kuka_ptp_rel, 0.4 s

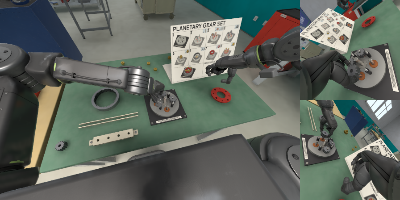R joints 89 106 -73 132 106 -65 -8, 353 -343 181, 1 0 -100, 82 58 0, 26, tips 14 13 90, 13 66 92, 5 37 62, -8 34 55, -18 33 49. L joints 97 15 -99 122 58 -62 67, 372 -107 93, 0 0 -100, -63 78 0, 17, tips 16 -19 104, 14 -58 105, 6 -38 53, -8 -36 47, -18 -35 42. Torso joints 644. Base. Head -13 57. Camera 121 -17 480, 53 -12 -84, -22 -98 0

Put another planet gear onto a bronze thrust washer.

R: GRIP(26.1)
L: PTP_REL {A1 -0.10, A2 -0.90, A3 -0.75, A4 0.36, A5 -2.44, A6 -1.75, A7 1.98}
L: GRIP(1.5)
L: SET_thumb({thumb_x -0.9, thumb_y 0.0, thumb_z 0.0})
